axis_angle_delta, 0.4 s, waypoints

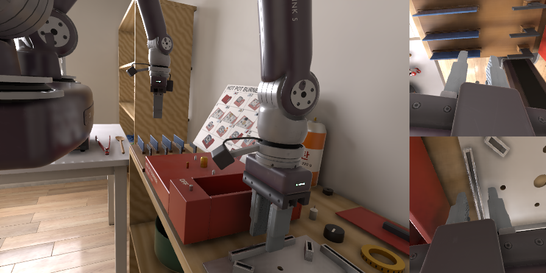R 401 -233 34, 0 0 -100, 0 -100 0, 30. L 349 301 151, -1 0 -100, -26 -97 0, 30. Base. Camera 158 -492 262, 41 88 -22, 91 -41 7

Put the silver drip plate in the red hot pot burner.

right position: 0.1 0.1 -1.8; gripper: 0.0
left position: 0.0 0.0 0.0
base: 0.0 0.0 0.0
